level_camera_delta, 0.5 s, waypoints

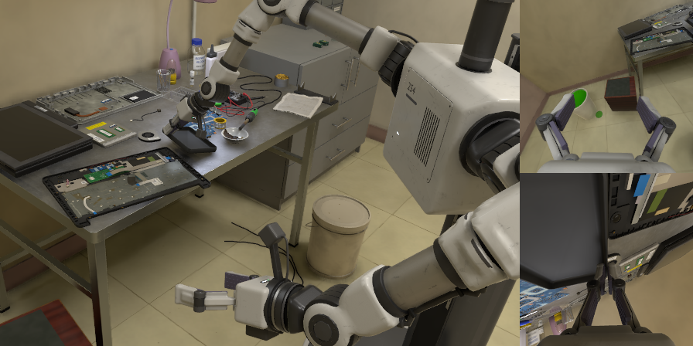R -213 709 1434, -62 75 21, -68 -40 -61, 4. L -32 524 558, -79 32 53, 62 35 71, 96. Camera 1511, 5 50 86, 100 -10 0

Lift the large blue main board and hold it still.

R502494502494500507496 L500500500500500500500
